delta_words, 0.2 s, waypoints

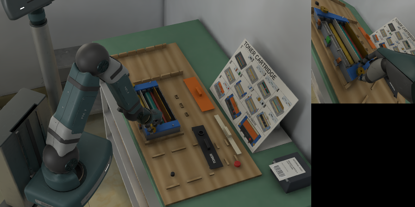R -14 1307 1157, 0 100 2, 71 -1 70, 6, tips 5 32 124, 24 61 125, 6 45 71. Base. Camera 1386, 0 71 71, 100 0 0

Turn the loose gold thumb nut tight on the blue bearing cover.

R right 0 tipaway 0 close 6t514515495i495486495m500500500
